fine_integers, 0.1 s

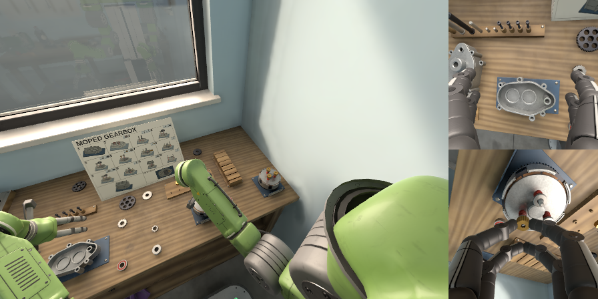R 471 -130 105, 18 -25 -95, 81 59 0, 13, tips 18 -14 146, 18 15 146, -18 5 143, -18 -6 143. L 511 393 165, 40 15 -91, 3 -99 -15, 126, tips 18 74 147, 18 -74 147, -18 -74 147, -18 74 147. Base. Camera 106 -32 762, 64 -28 -72, -41 -91 0
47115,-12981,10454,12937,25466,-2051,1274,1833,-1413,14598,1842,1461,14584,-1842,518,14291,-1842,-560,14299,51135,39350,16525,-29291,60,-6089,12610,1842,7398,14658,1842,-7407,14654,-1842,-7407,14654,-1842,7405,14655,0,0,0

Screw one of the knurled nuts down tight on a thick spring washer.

46436,-13285,10498,18952,21838,-3017,0,1833,-61,14048,1842,-587,13735,-1842,-582,13742,-1842,541,13749,51155,39361,16502,-29300,62,-6073,12610,1842,7401,14657,1842,-7409,14653,-1842,-7409,14653,-1842,7408,14653,-12,-5,0
